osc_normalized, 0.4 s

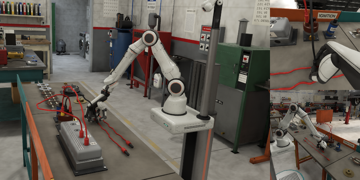R 528 -213 898, -2 46 -89, 86 -44 -25, 17, tips 25 40 155, 24 94 157, 9 62 105, -14 57 94, -31 55 85. Base. Camera 1099 1468 1622, -43 -86 -26, -90 43 6

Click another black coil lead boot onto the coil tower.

[0.000, 0.000, 0.000, 0.000, 0.000, 0.000, 0.88, -0.001, 0.033, -0.001, 0.010, -0.044, 0.001, 0.000, 0.000, 0.000, 0.000, 0.000, 0.000, 0.000, 0.000, 0.000, 0.000, 0.000, 0.000]
